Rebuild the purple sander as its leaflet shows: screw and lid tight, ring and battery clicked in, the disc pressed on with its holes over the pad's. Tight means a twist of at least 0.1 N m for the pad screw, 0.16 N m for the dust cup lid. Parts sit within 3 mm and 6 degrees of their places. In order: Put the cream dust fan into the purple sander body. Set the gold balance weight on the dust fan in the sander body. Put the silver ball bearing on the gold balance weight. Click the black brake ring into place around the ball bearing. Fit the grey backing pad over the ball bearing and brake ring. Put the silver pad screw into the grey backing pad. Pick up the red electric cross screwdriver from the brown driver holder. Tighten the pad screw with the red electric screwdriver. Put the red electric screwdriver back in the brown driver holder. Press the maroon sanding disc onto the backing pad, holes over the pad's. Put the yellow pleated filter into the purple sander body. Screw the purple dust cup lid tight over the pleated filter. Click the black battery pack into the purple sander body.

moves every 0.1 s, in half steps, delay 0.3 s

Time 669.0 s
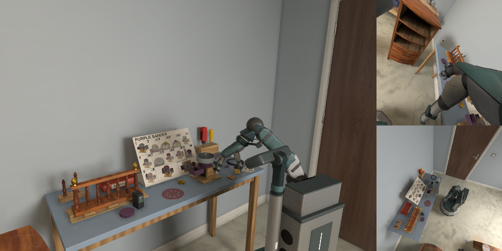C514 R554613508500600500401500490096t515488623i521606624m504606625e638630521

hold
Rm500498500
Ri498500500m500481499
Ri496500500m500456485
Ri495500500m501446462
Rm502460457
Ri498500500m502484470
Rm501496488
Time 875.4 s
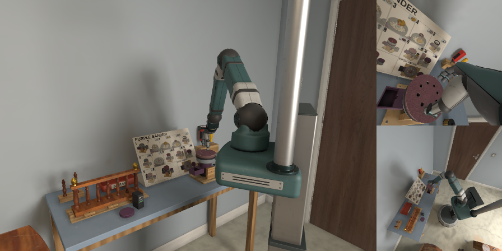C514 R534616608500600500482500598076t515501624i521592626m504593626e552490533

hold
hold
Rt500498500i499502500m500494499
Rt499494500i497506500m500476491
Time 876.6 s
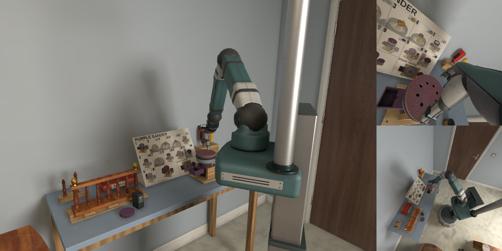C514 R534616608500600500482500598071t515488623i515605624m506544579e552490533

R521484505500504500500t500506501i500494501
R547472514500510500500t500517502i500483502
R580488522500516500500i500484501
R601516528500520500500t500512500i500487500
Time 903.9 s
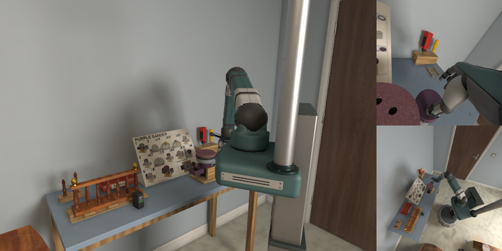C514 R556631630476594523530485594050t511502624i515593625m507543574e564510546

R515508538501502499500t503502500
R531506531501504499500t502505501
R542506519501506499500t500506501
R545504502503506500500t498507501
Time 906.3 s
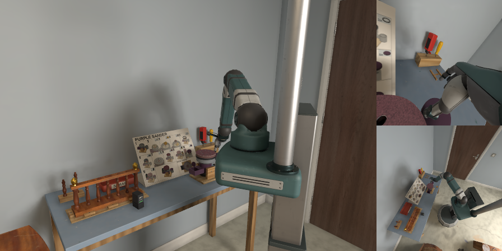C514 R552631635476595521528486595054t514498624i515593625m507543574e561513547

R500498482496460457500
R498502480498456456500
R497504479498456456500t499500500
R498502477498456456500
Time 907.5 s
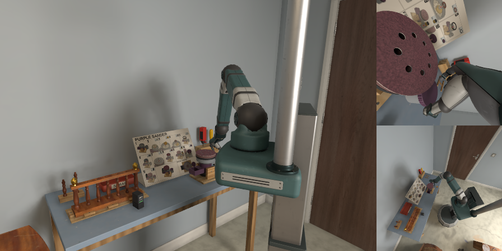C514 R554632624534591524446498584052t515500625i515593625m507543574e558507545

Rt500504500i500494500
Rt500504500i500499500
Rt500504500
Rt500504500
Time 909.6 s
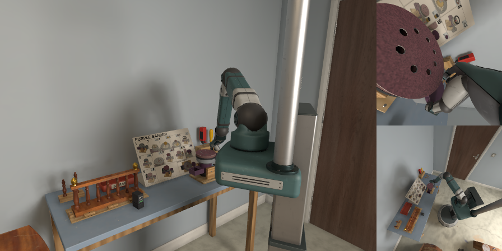C514 R554637624529594515454500589042t515508624i515586625m507543564e559511546

R503498500496524517500t502514500m500501499
R503498500496524517500
R504498499496524517500
R504498499496524517500
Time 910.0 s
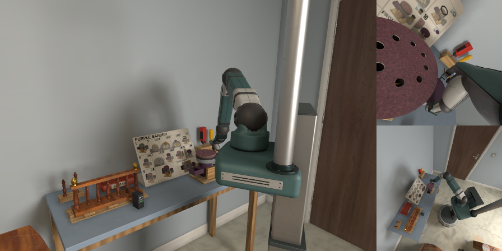C514 R554637624519598506470500595042t514508624i515586625m507544563e560511546

R503498500498520513500
R503498500498510507500
hold
hold
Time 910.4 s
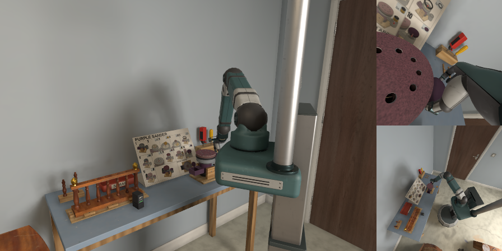C514 R554637624507600501487500599042t515508625i515587625m507545563e561511546

R501500499501508507500
R501500499501518513500
R501498499501522516500
R503500500501522516500
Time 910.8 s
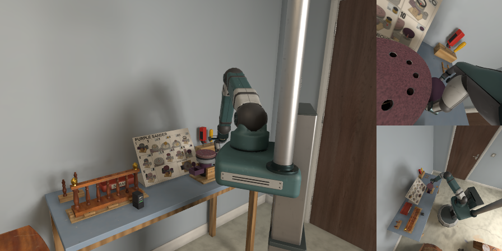C514 R555637624504600500491500600042t515508625i515586625m507545563e561511546

R504500499501522516500
R503498497501522516500
R503500497503522516500
R503500497503520516500t503513499
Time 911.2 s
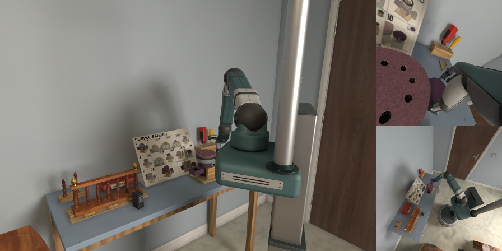C514 R555637624494600501505500600042t515508625i515586625m507545563e562511546

R503500497501514510500
hold
R501498499
hold
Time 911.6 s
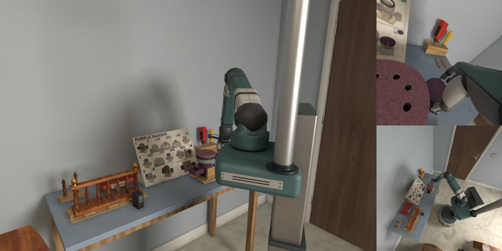C514 R555637624483599504520500598042t514509625i516587625m507545563e562511546

Rt502509500i500489500
Rt501503500i500496500
Rt500499500i500501500
Rt500497500i500503500
Rt500495500i500504500
Rt500493500i500506500m500499505
Ri500504500m500498507
Ri500501500m500498507
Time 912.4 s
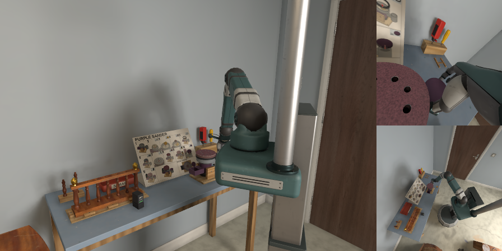C514 R555637624482598504523500597046t515506625i516590625m507545563e562511546

R501496501t501500500i500497500m500500507
R506480503504502502500t501506500i500493501m500500504
R512464508510506502500t500501500i500499500m500501503
R529464517519512507500
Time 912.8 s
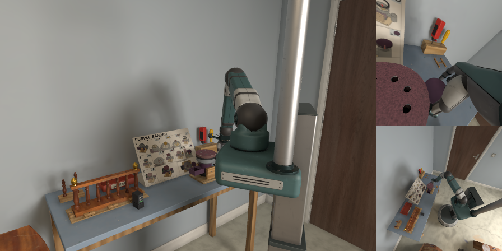C514 R555637624482598504523500597053t515500625i515594625m507543570e563511546

R540474523526516508500
R533498519521514508500
R515514511511508503500
R490514501504500502500
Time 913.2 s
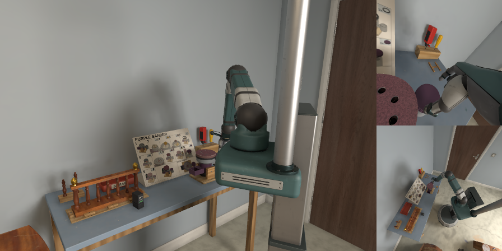C514 R559630627479597515529491595050t515502625i515591625m507544574e564508545

R471506494503496500500
R460502501500492500500
R460504512500492500500
R468504527500494500500
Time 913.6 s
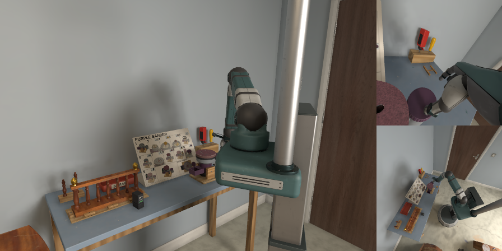C514 R560631629477595523533485593051t515502625i515592625m507544574e566510546

R478504536t502499500
R497504541t502500500
R512504540500502500500t502501500
R528504531503504500500t501503500
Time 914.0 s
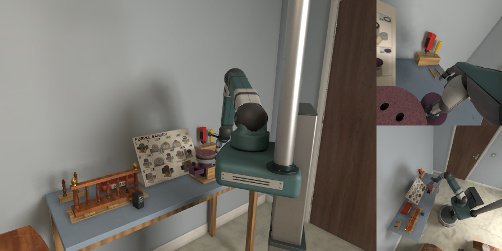C514 R553631632476595522528485595053t514500624i515592625m507544574e562511547

R539504519503506500500t500504500
R544502504500508500500t498505500
R544502492500508500500
R538502479501506499500t496503500
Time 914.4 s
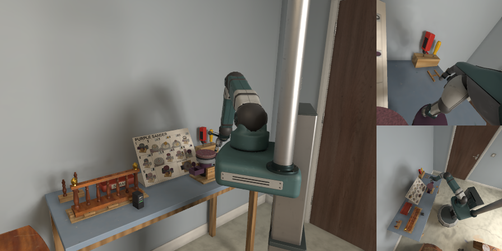C514 R556632639477595522530485594055t518498624i515592625m507544574e563516548

R527502470501504499500
R515502475t496501500
Rt496499500
Rt496498500
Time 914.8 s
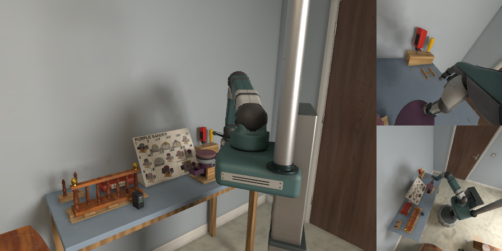C514 R563632637477595523535485593049t517503624i515592625m507544574e567515548

Rt496497500
R501500499t495496500i499501500
R499492496500494494500t495495500i500501500
R493484493499484484500i500501500
R484484488497470473500t500498500
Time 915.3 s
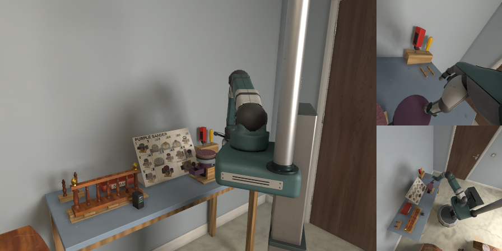C514 R565632635478595523535485592049t516504624i515592625m507544574e567513547

R477494483495460462500t503500500
R474500480494454457500t503501500
R473504479495452456500
R473502479496452457500
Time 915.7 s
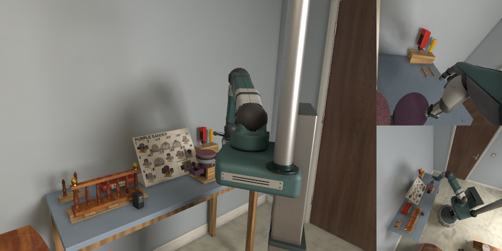C514 R564629634485597521523483596054t512499624i515593625m507544574e567510546

R471502477496452457500
R471504477496452457500
R474506477498452459500
R478512479498458464500
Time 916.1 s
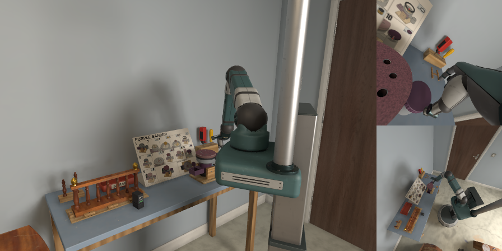C514 R559630629510598517485485598053t515500624i515593625m507544574e563508545

R484520485497468473500
R489530491499482484500
R494532497t500505500i500494500
R500522500
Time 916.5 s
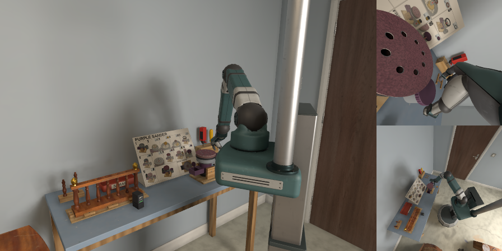C514 R555631625532592522451496587053t515500624i515593625m507544574e559507544

R500508500t500505500i500494500
R500500500500500500500t500505500i500499500
Rt500505500
Rt501500500
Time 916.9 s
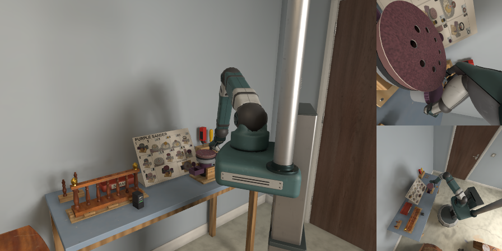C514 R554637624536590525443500582047t515504624i515589625m507544574e558511546

Rt500503500i500493500
Rt500509500i500488500m500500497
Rt500513500i501485500
Rm500500497
Rt500514499i501485499m500500497
Rm500500497
Rm500500497
